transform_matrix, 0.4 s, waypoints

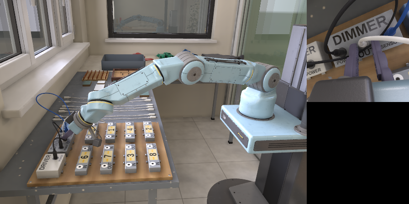R 869 191 62, 69 -15 -70, -20 -98 1, 21. Camera 641 968 500, -10 -92 -37, -99 10 2
matrix: 0.691 -0.202 0.694 0.869 -0.136 -0.979 -0.149 0.191 0.710 0.008 -0.704 0.062; gripper: 0.021

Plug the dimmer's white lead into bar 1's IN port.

matrix: 0.722 -0.134 0.679 0.854 -0.093 -0.991 -0.096 0.193 0.686 0.006 -0.728 0.127; gripper: 0.026
